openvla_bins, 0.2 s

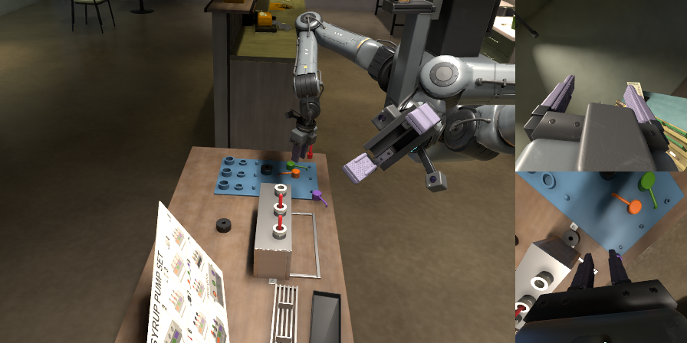R 151 -55 1582, -12 79 60, 66 -39 64, 29. L 160 -29 543, -52 24 -82, -61 58 55, 94. Base. Camera 1748, 3 -85 -53

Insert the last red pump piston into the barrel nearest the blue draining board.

138 116 162 126 126 123 79 128 128 128 128 128 128 255 128 128 128
